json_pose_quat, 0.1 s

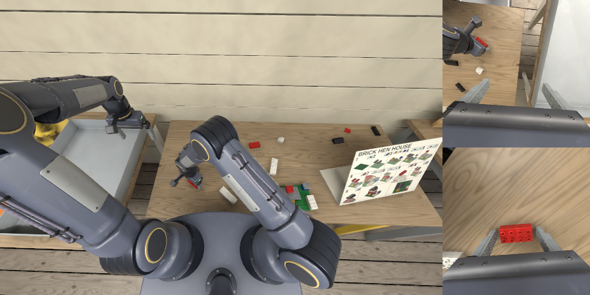R 364 154 19, 0 0 -100, 59 81 0, 81. L 437 345 307, 0 0 -100, 0 100 0, 110. Base. Camera 43 4 835, 55 1 -83, 2 -100 0
{"right": {"position": [0.364, 0.154, 0.019], "rotation": [0.002, -0.311, -0.950, 0.001], "gripper": 0.081}, "left": {"position": [0.437, 0.345, 0.307], "rotation": [0.001, 0.000, -1.000, 0.000], "gripper": 0.110}, "base": [0.000, 0.000, 0.000]}

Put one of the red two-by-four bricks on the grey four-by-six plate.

{"right": {"rotation": [-0.002, -0.311, -0.950, 0.000], "gripper": 0.041}}
